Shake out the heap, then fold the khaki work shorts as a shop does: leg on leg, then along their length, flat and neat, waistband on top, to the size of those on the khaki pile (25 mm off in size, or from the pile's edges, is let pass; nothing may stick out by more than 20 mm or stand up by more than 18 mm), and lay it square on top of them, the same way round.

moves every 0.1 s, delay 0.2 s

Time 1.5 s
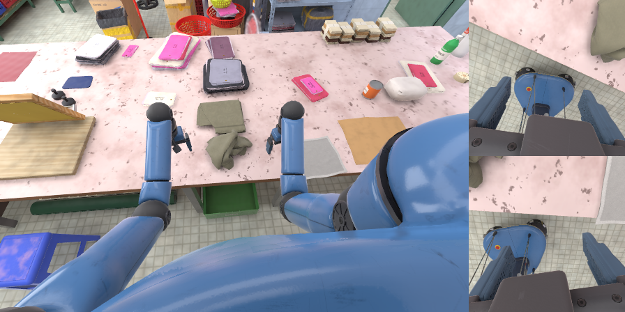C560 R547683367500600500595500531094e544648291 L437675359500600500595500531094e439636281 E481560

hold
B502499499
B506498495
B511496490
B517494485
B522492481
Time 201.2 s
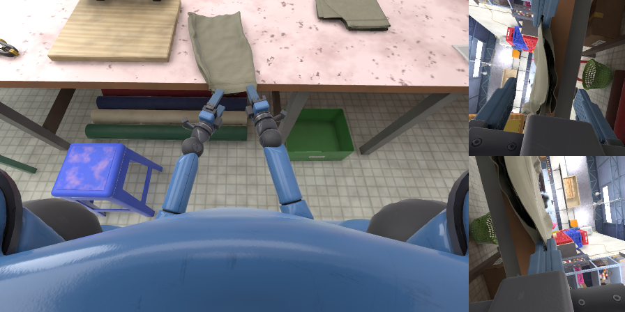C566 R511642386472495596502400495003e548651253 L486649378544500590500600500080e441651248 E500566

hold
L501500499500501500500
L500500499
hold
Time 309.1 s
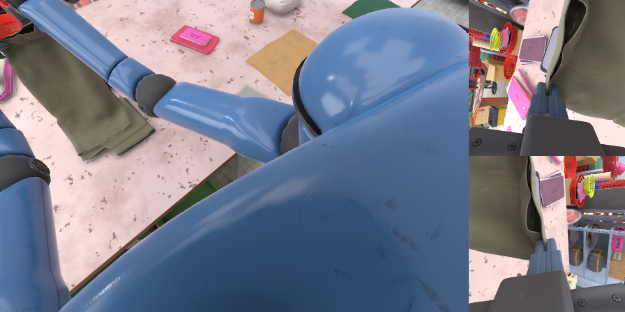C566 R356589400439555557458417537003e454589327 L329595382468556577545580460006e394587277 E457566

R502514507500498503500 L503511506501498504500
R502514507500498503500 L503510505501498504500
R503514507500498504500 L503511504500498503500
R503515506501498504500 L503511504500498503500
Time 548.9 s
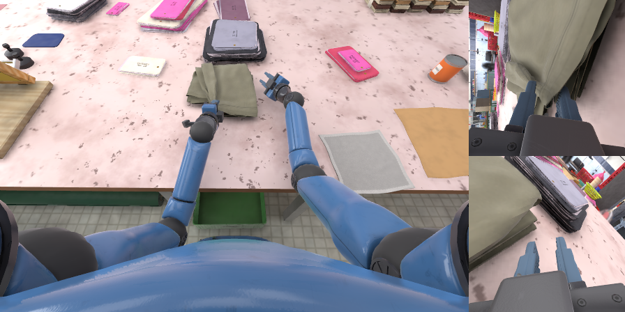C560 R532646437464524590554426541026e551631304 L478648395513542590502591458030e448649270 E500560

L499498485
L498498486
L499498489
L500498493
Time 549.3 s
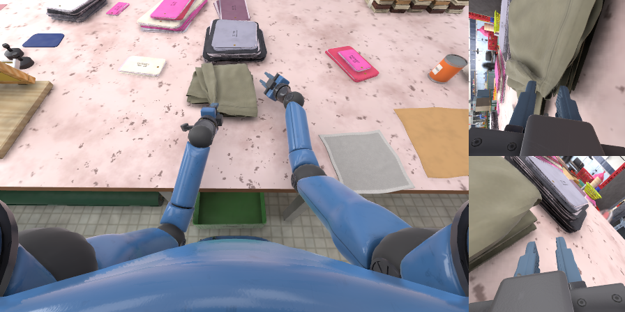C560 R532646437464524590554426541026e551631304 L478647389513542590501591458030e447651264 E500560

hold
L500500499
hold
hold
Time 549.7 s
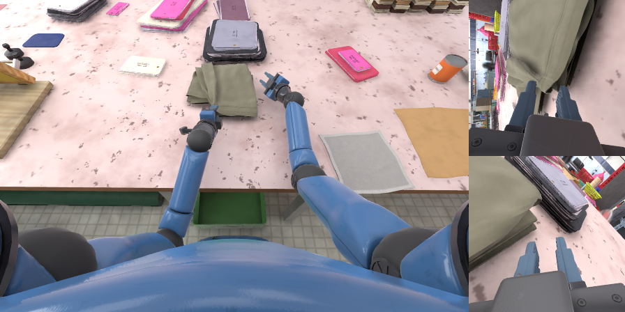C560 R532646437464524590554426541026e551631304 L478647387513542590501591458030e447651263 E500560

R500497500500499499524 L500495500500500501540
R499493500501498497500 L501490500
R499489501503496494500 L502485502500499501500
R499486501503495492500 L502481503500499502500
R499483502504494491500 L503477505500500503500
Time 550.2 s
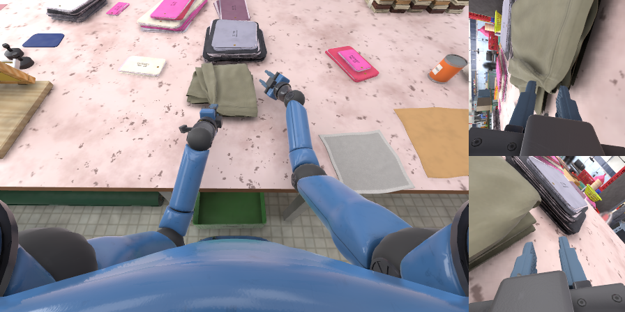C560 R532644437462524589548423541047e551631305 L478643387512542590501591458033e448651265 E500560

R498482502504493489500 L504475507500499503500
R498483501504493489500 L504475508500499502500
R498484501505493489500 L504476509500499502500
R497485502504493491500 L504477511500499502500
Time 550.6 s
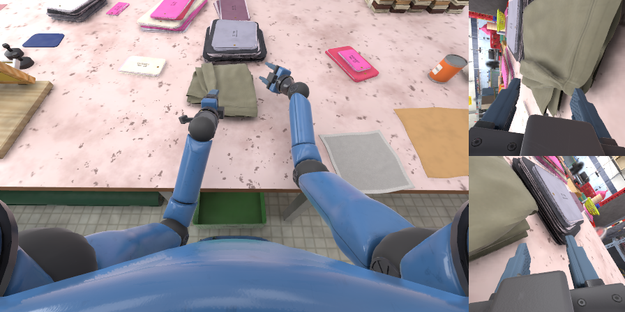C560 R531636438458526587532414541050e552628307 L480633390509542590497591458070e451648272 E500560

R497486503503494493500 L504479513501499501500
R497487502504495494500 L504480516501499500500
R497487502504495494500 L504480519500498500500
R496488502503494493500 L503480523500498500500
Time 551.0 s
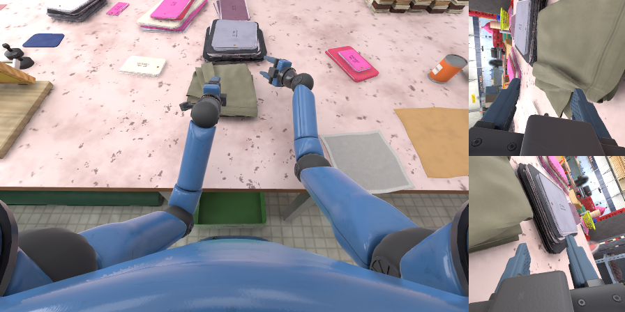C560 R530630439453526584517409537050e553625310 L481623396507542591496591458070e454645281 E500560

R496488502503494493500 L503481525
R496488503504495494500 L503482528501498500500
R496489503504495494500 L503482531
R495489503503495493500 L503483534500499500500
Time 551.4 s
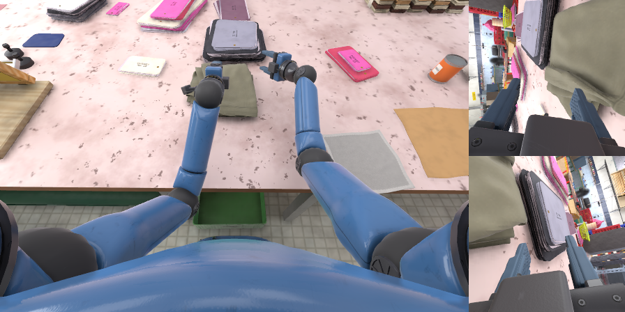C560 R528625440448527581504406533050e553622313 L483615407504541591498591459070e458638293 E500560

R495490502503495493500 L502484536500498500500
R494491503504495494500 L502484538
R495492503503495494500 L502485540501499500500
R495493502503495494500 L502488538501499500500
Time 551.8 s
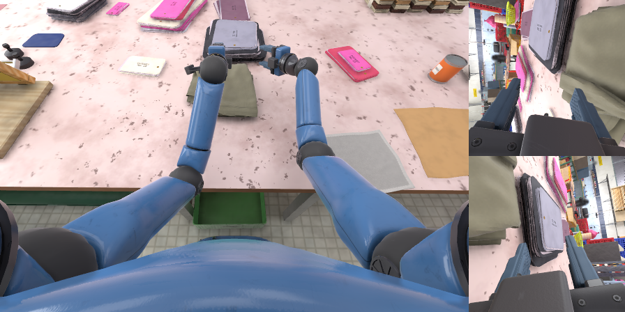C560 R526621442445528579492404528050e553618317 L484608423502541591498591459070e462627307 E500560

R495494502503496495500 L501490533500499500500
R496496502502497496500 L501492526500499500500
R498497501501498498500 L501495518
R499499500501499499500 L500498509
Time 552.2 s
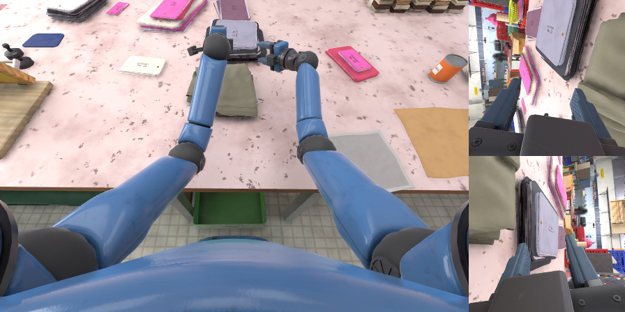C560 R524618443442529576483404524050e553615319 L485603438501541591499591459070e463615317 E500560

hold
hold
hold
hold
hold
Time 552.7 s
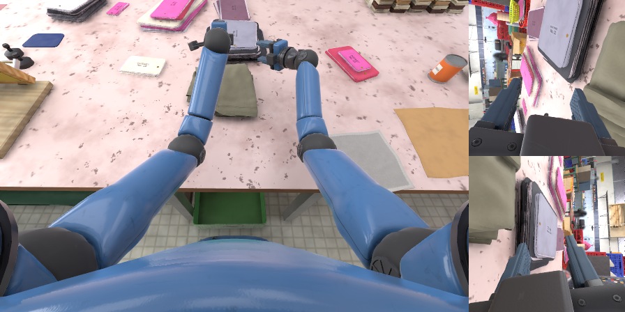C560 R523618443442529576482404523050e553614320 L485603441501541591499591459070e464613318 E500560

R500501500e500503501 L500502500e501504500
R500506499e500508501 L500507500e501509500
R500514499e500515500 L500514500e500515500
R500521500e500519500 L500520500e500520499
R500525500e500520500 L500525500e500523498
